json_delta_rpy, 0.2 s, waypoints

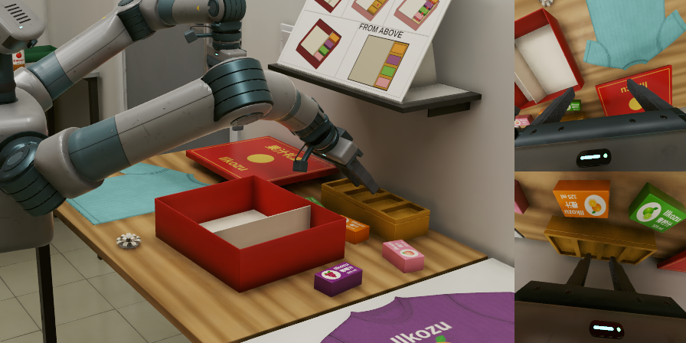R 798 -246 94, 70 10 -71, -14 99 0, 45. L 557 -7 212, 0 0 -100, 0 100 0, 128. Base. Camera -155 -1658 714, 41 85 -33, 90 -43 2

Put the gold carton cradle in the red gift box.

{"right": {"position": {"x": 2.9, "y": 0.1, "z": -3.3}, "grip": 0.34}, "left": {"position": {"x": 0.0, "y": 0.1, "z": 0.0}, "rotation": {"roll": -0.1, "pitch": -0.1, "yaw": 0.0}}}
